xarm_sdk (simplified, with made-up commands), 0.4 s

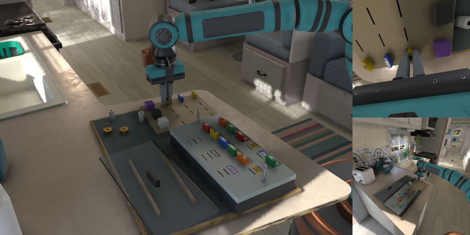R 603 -553 40, 0 0 -100, 92 -38 0, 8. Camera 1342 208 608, -61 -60 -51, -69 73 -3
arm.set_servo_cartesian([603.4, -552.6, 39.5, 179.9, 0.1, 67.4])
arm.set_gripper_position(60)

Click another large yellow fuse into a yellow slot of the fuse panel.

arm.set_servo_cartesian([604.0, -552.6, 54.7, 179.9, 0.2, 67.4])
arm.set_gripper_position(2)
